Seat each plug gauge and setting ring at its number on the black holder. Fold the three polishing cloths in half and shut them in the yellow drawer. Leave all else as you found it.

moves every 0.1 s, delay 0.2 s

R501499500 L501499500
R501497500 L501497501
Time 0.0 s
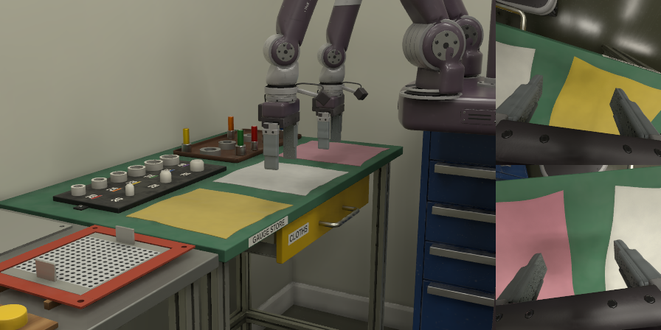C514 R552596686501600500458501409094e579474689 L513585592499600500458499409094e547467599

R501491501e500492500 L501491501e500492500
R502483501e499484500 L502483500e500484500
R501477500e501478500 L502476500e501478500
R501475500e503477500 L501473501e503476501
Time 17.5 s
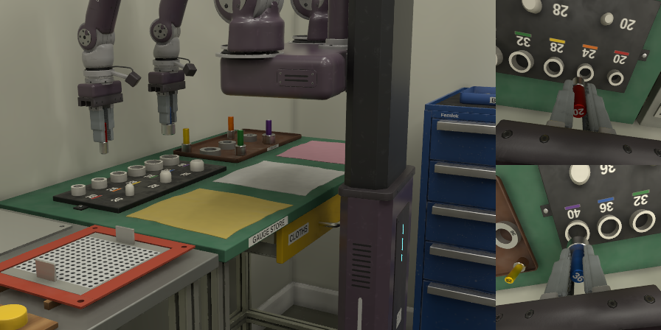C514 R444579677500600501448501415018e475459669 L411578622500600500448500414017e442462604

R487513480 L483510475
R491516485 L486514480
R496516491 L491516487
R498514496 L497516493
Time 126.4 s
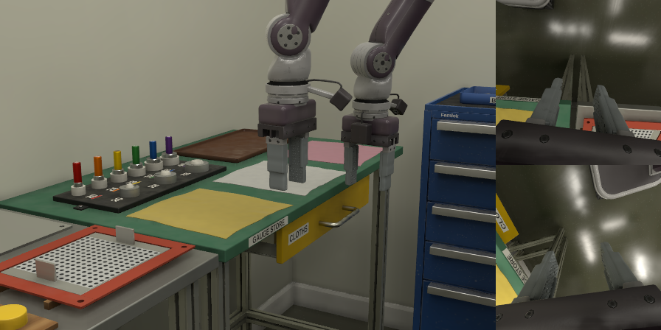C514 R554588554500600501580500440060e599479569 L512573506500600500439500420044e551459508

hold
hold
hold
hold
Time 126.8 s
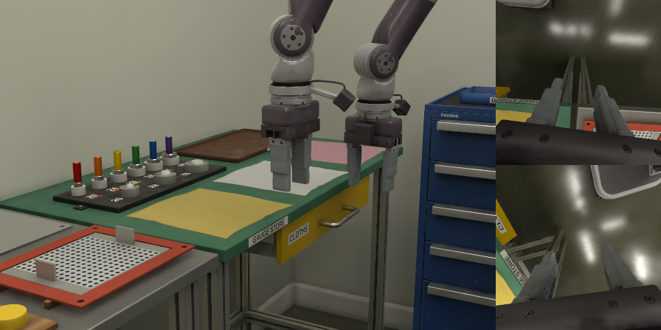C514 R554589554500600500580500440060e599479569 L512574507500600500439500420044e551459508

R502500503
R502501508501500501497
R503503515501499502500
R504505521502499503500
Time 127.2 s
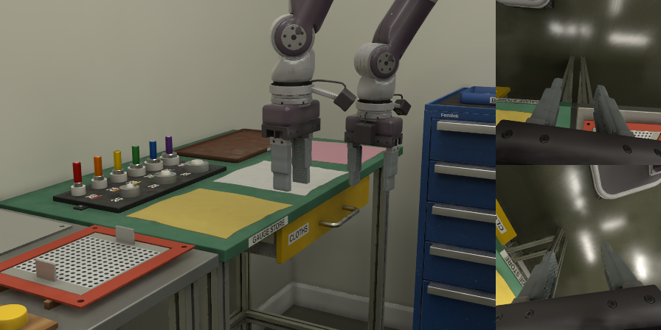C514 R555589555500600501580500440059e599479569 L512573506500600500439500420044e551458508

R506506526502499504500
R507507531503499505494
R507508534503499505500
R507508537503498505497
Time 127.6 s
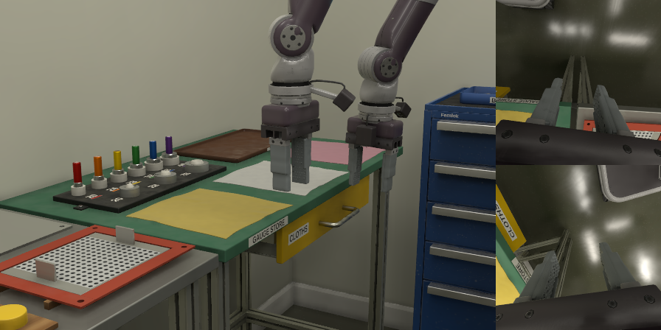C514 R556591565495600503581506441051e600477574 L512573506500600500439500420044e551458508

R506508539504498505500
R506509538504499505497
R507509538504499506500
R508509538504498506496
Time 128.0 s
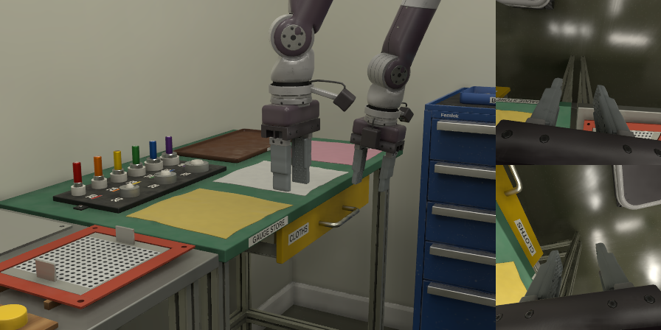C514 R559596583487599508581516444045e600478582 L512573506500600500439500420044e551458508

R508509539504498505500
R507509539504499505497
R507508539504499506500
R506508539504499506500
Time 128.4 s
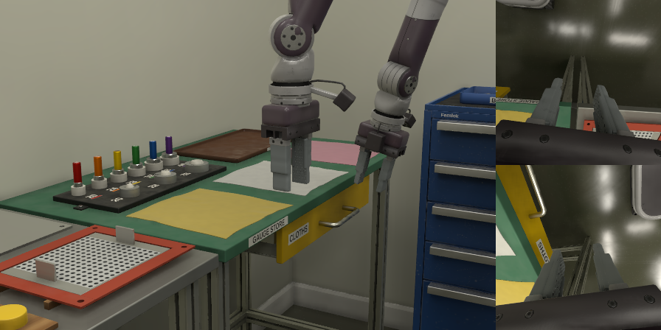C514 R562600598480597512581523447038e606482592 L512573506500600500439500420044e551459508

R506510539505498506500
R505512539505498505500
R501516535504499504500
R496521531503500504497
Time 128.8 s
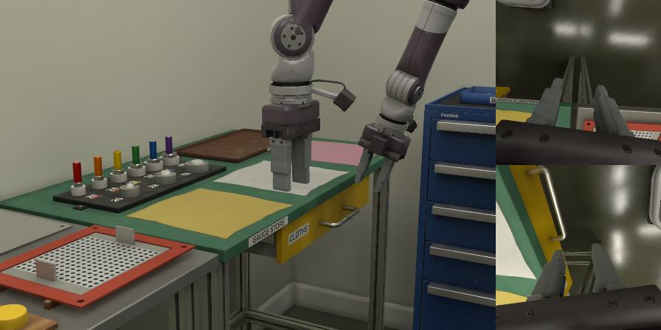C514 R565605614472594517581533451038e615490600 L512573506500600500439500420044e551459508

R492524524502500503497
R489524517501500501500
R489522511
R491519508
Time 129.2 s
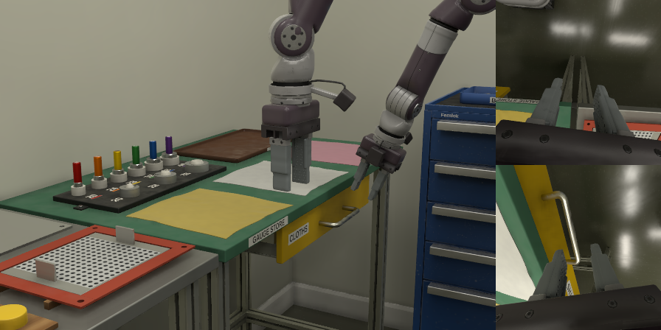C514 R562615626468593519580537452035e614502606 L512573506500600500439500420044e551459508

R493513505
R496507503
hold
R500500501
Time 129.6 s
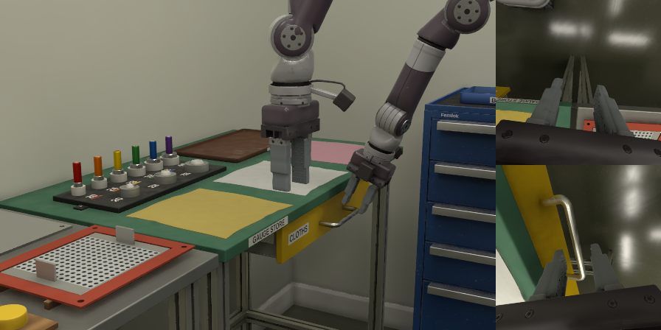C514 R559622629468593519580537452035e611509607 L512573506500600500439500420044e551458508

hold
hold
R500502501
R499506501
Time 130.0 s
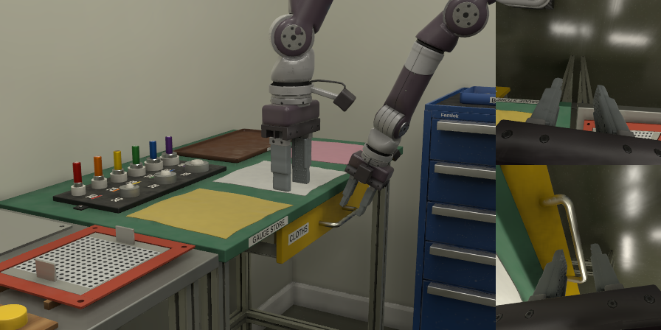C514 R558623629468593519580537452035e611510607 L512573506500600500439500420044e551459508

R498508502
R496510503
R496511503
R497510503
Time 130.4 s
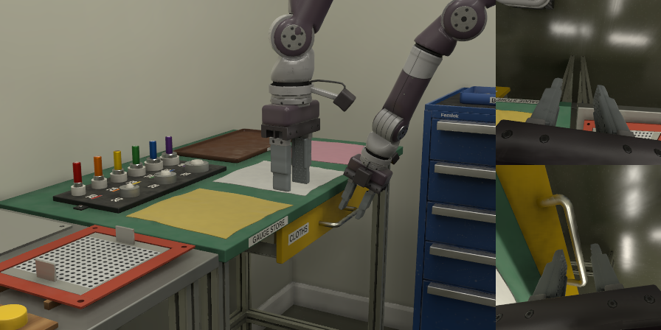C514 R557627630468593519580537452035e609513608 L512573506500600500439500420044e551459508

R498508503
R498507502
hold
hold
